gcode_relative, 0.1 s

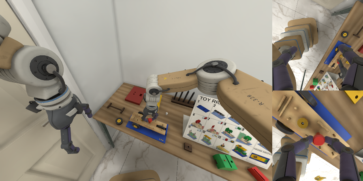R 418 -140 852, 2 -4 -100, 16 -99 4, 22, tips 0 -17 145, 0 22 146. L 270 150 1095, 1 0 -100, 100 -8 1, 100, tips 0 59 146, 0 -58 146. Base. Head -7 41. Camera 104 -10 1400, 75 -9 -66, -12 -99 0

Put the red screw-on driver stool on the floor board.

T1 G91 G1 X0.5 Y-0.4 Z0.0 A0.0 B0.0 C-11.7 S7.4
T2 G91 G1 X0.0 Y0.0 Z0.0 A0.0 B0.0 C0.0 S100.3
